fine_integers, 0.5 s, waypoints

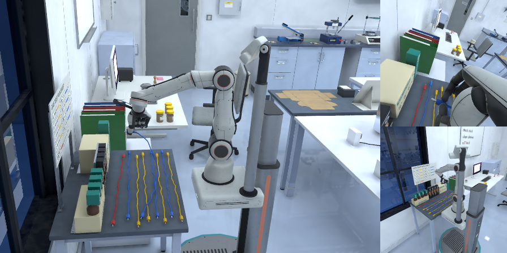R 509 -204 252, 23 -5 -97, -25 -97 -1, 0, tips 25 53 154, 27 79 157, 9 65 88, -15 62 79, -32 60 72. Base. Camera 469 1670 1109, -14 -91 -40, -99 13 4
50891,-20406,25222,30719,-3960,3677,0,2512,5276,15422,2683,7930,15671,947,6474,8794,-1491,6177,7867,-3171,5994,7161,0,0,0

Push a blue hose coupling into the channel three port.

50877,-20406,25220,30676,-3915,3758,0,2695,6293,14903,2797,7118,15254,948,6422,8850,-1521,6191,7830,-3122,6031,7096,-6554,-4891,3
